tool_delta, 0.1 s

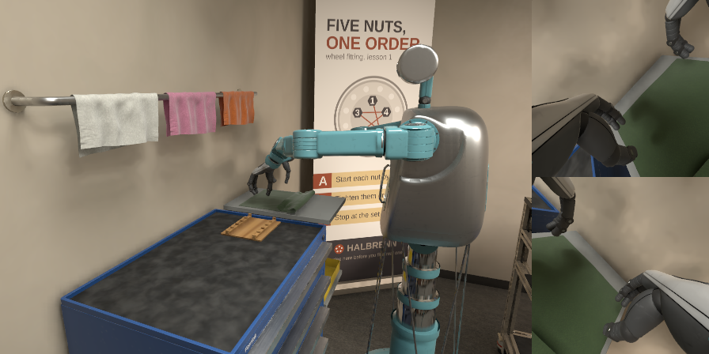R 63 416 1579, 0 100 0, -94 0 33, 43, tips 15 18 125, 21 75 125, 4 76 125. L -21 416 1394, 0 100 0, 87 0 -49, 42, tips 15 -18 124, 21 -75 126, 4 -75 125. Base. Camera 1439, 0 24 97, 100 1 0

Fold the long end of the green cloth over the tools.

R500501501500500500499t500502500i500499500m500499500 L500499500500500500499t500499501i500502500m500501500 B500500500
